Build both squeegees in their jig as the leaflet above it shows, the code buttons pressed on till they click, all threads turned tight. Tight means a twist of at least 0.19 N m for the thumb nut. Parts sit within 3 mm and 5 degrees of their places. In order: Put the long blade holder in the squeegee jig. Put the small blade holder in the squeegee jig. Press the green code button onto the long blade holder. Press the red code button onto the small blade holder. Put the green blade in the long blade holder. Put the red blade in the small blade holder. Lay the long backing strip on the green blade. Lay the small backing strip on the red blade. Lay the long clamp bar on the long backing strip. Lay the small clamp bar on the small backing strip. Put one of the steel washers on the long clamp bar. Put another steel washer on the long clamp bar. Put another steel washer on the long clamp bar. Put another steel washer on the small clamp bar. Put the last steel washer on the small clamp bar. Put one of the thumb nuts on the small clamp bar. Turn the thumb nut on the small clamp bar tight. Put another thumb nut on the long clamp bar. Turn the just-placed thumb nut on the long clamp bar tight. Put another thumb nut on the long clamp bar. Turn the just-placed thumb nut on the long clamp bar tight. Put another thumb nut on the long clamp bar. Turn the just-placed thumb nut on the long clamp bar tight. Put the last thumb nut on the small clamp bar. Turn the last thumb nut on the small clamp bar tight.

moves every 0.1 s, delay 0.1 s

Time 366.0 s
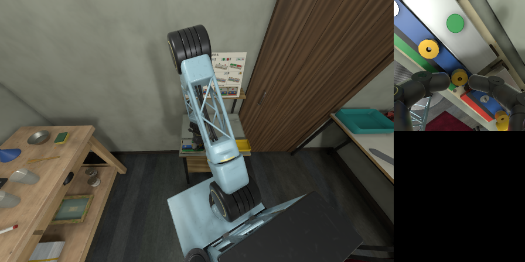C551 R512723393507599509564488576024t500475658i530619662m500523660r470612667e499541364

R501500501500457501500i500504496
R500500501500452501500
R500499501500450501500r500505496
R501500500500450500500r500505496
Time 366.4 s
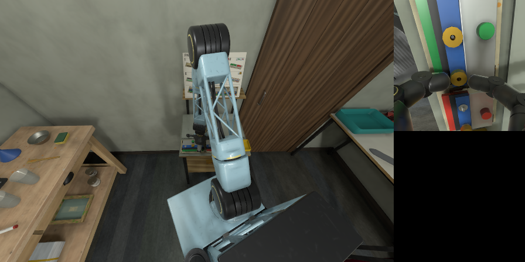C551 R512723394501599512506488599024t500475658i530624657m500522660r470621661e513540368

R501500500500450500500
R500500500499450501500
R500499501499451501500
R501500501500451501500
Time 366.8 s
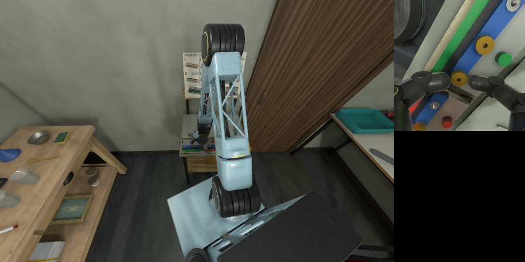C551 R512723394493599509439489578024t500475658i530624657m500522660r470624658e525540370

R500500500500451501500
R500500500500451500500
R501500501500451500500
R500500500499451500500e525506505
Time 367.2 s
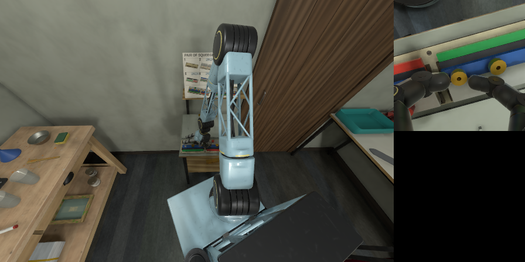C551 R511723394489599504404489527024t500475658i530624657m500522660r470623658e535541372

R500500500499451501500
R500500500499453501500t500502500m500499500r500501499
R500500501500469500500t500505500m500495500
R500500501500488500500t500505500
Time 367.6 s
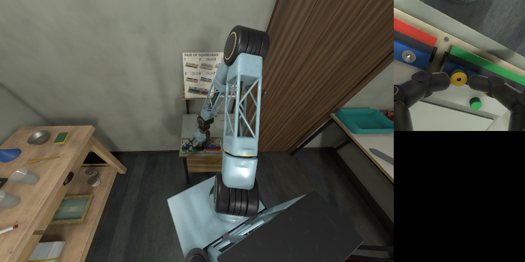C551 R511723393490599494413489453023t500476658i530624657m500522660r470623658e545544374

Rt500504500m500495500
Rt500499500m500499500
Rt500502498i500498502m500495498r500501499
R500500499500502500500i500496504m500495497r500499501
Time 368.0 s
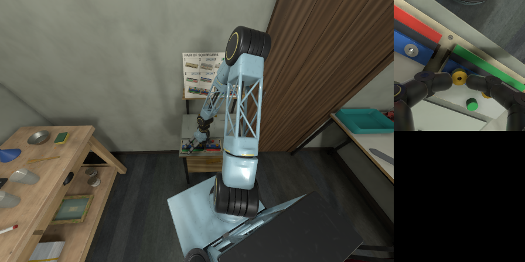C551 R511723394490599494415489449017t500478658i530624657m500519660r470623659e547545375

R500500499500518500500t500503498i500495505m500495497r500498502
R500499499500537500500t500504498i500493506m500494497r500497502
R500499499500548500500m500493497r500496503
R500499500500550500500m500492497r500496503
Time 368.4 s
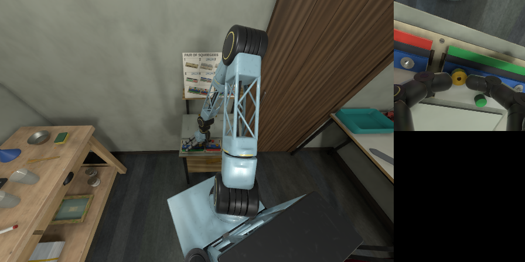C551 R511723393489599497403488480017t500478658i530618663m500519660r470619662e544543374

R500499500500550500500t500505498i500496503m500491496r500493505
R500499500500550499500t500506497i500495504r500492505
R500500500500550499500i500494504m500490495r500493505
R500500500500550499500t500507497i500495503m500489494r500492505
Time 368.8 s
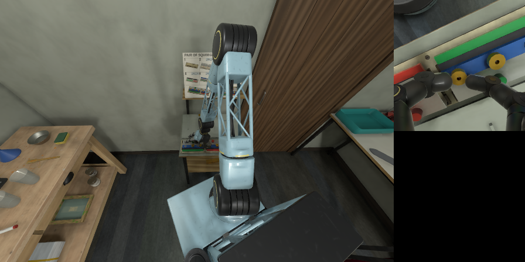C551 R511723394490599505414489550017t500478658i530613666m500518660r470611667e534541372

R500500500500550500500i500497502m500488494r500492505
R500500500500550500500t500508496i500494504r500492504
R500500500500549499500i500492505r500493504
R499500499500549499500i500494503r500493503
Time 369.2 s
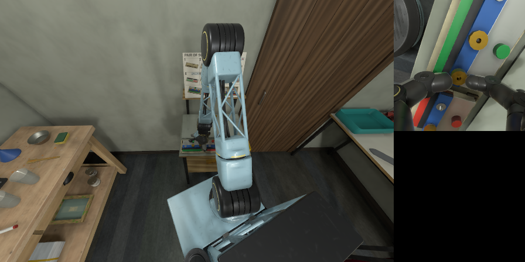C551 R512723394496599510469489594017t500478658i530607670m500518660r470602673e524540370

R499500499500549499500t500507497i500497502r500494503
R500500499500549499500i500497501
R499500500500546499500i500496502m500489494
R499500500500543499500i500497501r500498501
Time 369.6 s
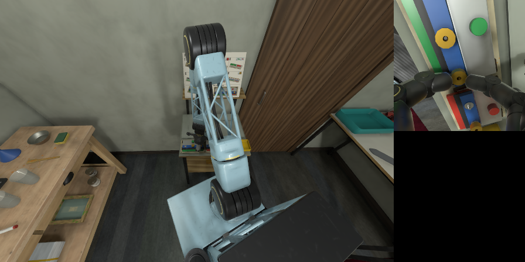C551 R512723393504599510538489592017t500478658i530601674m500518661r470596676e510540367

R499500500500533500500i500497501
R499500500501516500500
Ri500496502
hold
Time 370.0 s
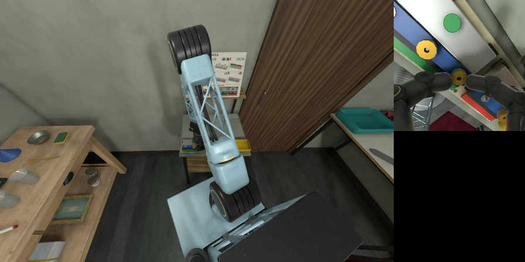C551 R512723394508599508569489571016t500478658i530597675m500518661r470595676e499541364

Rt500506497
hold
hold
hold
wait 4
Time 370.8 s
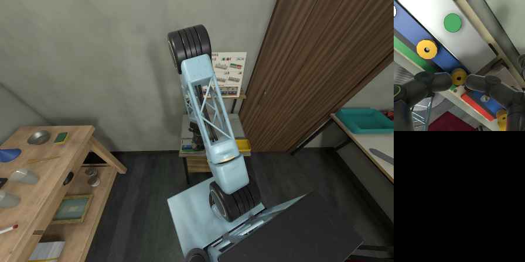C551 R512723393508599509569488572016t500478658i530595677m500518661r470595676e499541363

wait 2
Rt500503499m500495498
Rt500499500m500499500
Rm500501500
hold
Rt500498500m500502500
Rt500498500m500503500
Rt500497500i500509496m500504500r500509496
Rt500498500i500517491r500517491
Ri500517490r500520488
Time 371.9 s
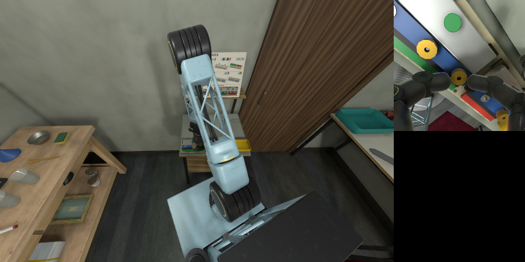C551 R512723393508599509569488572023t500476658i530599675m500522661r470599675e499541363

Ri500514491m500500499r500519487
R501500500500490500500i500511491r500514490
R501501500500474500500i500510492r500509493
R501501500500461500500i500505496r500504496
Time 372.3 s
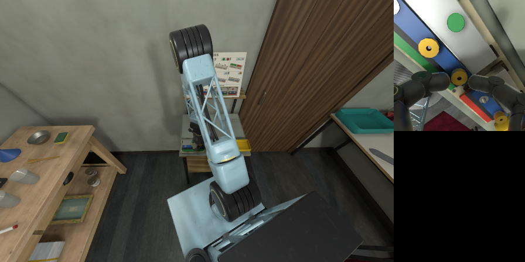C551 R512723394507599509561488578024t500475658i530617664m500523660r470622660e501541364

R500500501500455500500i500503497
R499499501500452501500i500505496r500503498
R500499500499450501500i500504496r500503497
R501500500499450501500i500504496r500504496
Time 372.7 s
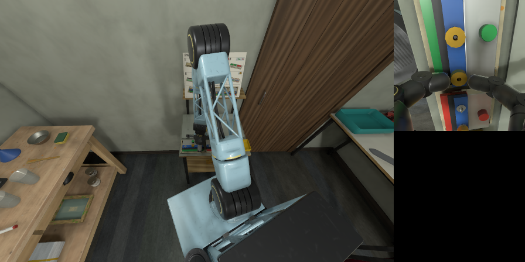C551 R512723394500599512501488599024t500475658i530622660m500522660r470622659e514540368

R500500500500450501500r500502498
R500500500500451501500
R501500500500451501500
R501500500500451500500
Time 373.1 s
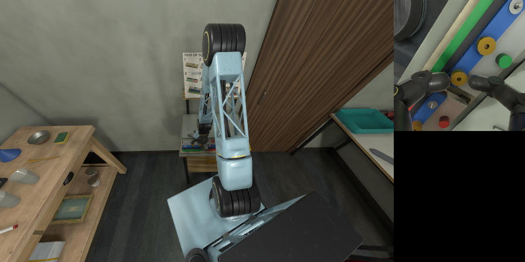C551 R511723394493599509435489575024t500475658i530624657m500522660r470625657e525540370

R501500501500451500500
R500500501499451501500
R500500501499451501500e527505506
R501500500500451501500
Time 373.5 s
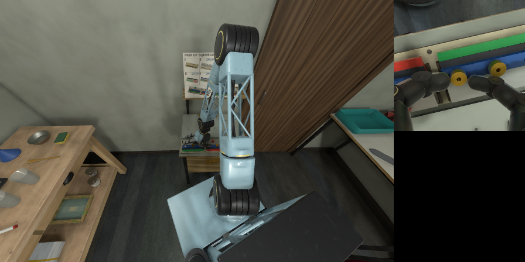C551 R511723394489599501402489514024t500475658i530624657m500522660r470625657e536542372

R499500499500449500500
R500500500500455500500t500503500m500498500
R500500501500474500500t500505500m500495500
Rt500505500
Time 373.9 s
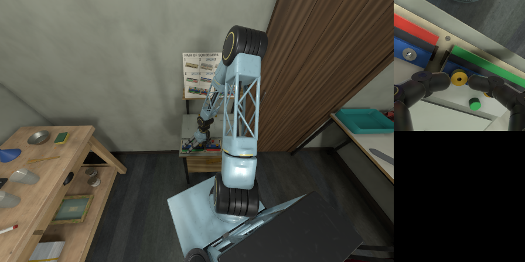C551 R511723394490599495414489451022t500476658i530624657m500522660r470625657e544544374

Rt500504500m500495500
Rt500499499m500499499
Rt500504497i500497503m500491496r500496504
Rt500509494i500495505m500484491r500493506
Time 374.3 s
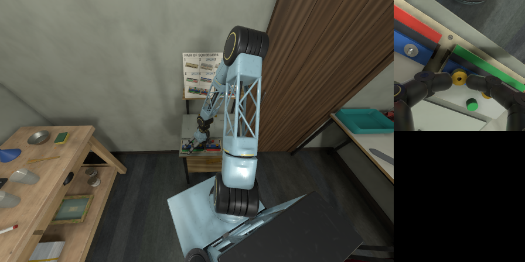C551 R511723394490599495415489449017t500478659i530624657m500519660r470625657e545544374

Rt500512493i500493506m500480488r500493506
R501500500499506500500i500492506r500492506
R500499500499524500500t500513493i500492506m500479488r500492506
R500498500500541500500i500492506r500492506
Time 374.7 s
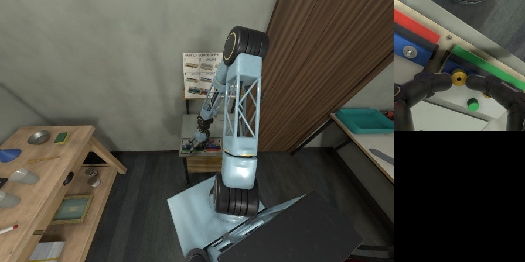C551 R511723394490599494412488455017t500478658i530616664m500519660r470616664e545544374

R500498499501549500500i500492505r500492505
R500498500501550500500i500492505r500492505
R500499500500550500500t500512494i500492505m500480489r500492505
R500499500500549500500i500492505m500481489r500492505
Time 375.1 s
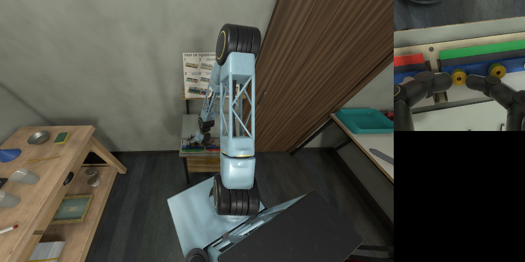C551 R511723394489599503403488522016t500478658i530607670m500518661r470606671e538542372

R500499499500549499500t500511494i500492505m500482489r500493504
R500499499500549499500i500494503r500496502
R500499500500550500500t500510494m500483490
R500499500500550500500r500498500
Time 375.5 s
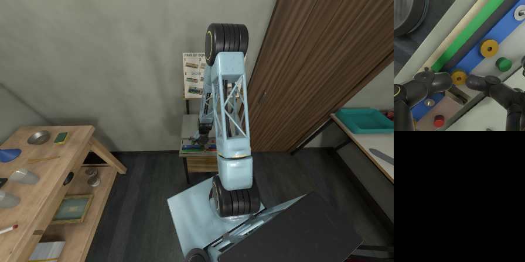C551 R512723394493599509441489580016t500478658i530598675m500518661r470599675e528540371

R500499499500549500500i500498500
R499499499500549499500t500510495i500498501m500484490r500497501
R499499499500549499500
R499499500500548499500
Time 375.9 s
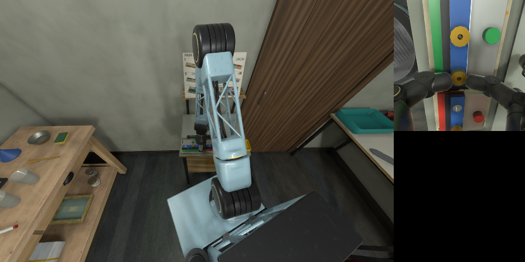C551 R512723394500599511500489599016t500478658i530596676m500518661r470597675e517540368

R499499500500546500500
R500499500500542500500
R500499500500528500500t500509495i500499500r500499500
hold
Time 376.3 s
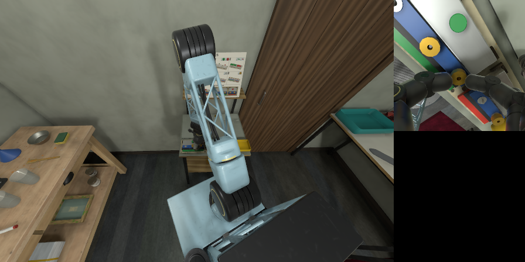C551 R512723393507599508566489574016t500478658i530595676m500518661r470595676e502541365

R500499500
hold
Rt500508496m500486492
Rt500503498m500494497
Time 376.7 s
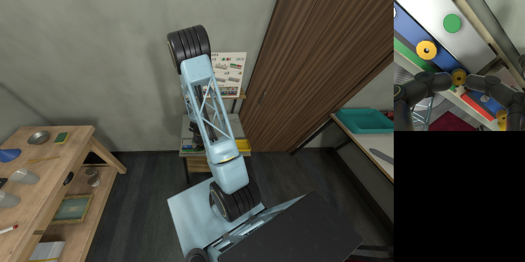C551 R512723394507599508569489571016t500478658i530594676m500518661r470594676e499542364

Rt500499500m500501500
hold
hold
Rt500498500i500502499m500502500r500502499
Rt500496500i500515492m500504500r500514493
